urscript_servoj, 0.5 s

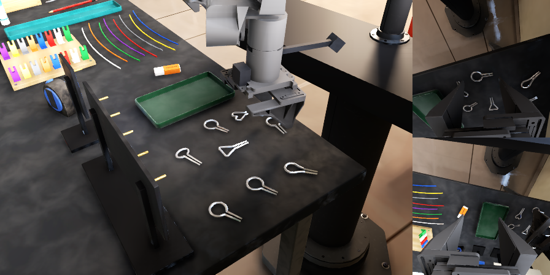R joints 17 10 96 72 92 16, 331 -212 148, 5 -2 -100, -1 100 -2, 75. L joints 40 40 78 60 90 23, 360 27 35, 4 -3 -100, 29 96 -2, 75. Camera 792 393 453, -44 -62 -65, -79 62 -5
servoj([0.2919, 0.1671, 1.6684, 1.2603, 1.6062, 0.2768]) # right
rq_move(0) # right
servoj([0.6974, 0.7013, 1.3542, 1.0423, 1.5731, 0.4063]) # left
rq_move(0) # left

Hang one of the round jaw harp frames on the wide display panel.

servoj([0.6976, 0.7095, 1.3811, 1.0214, 1.5731, 0.3950]) # left
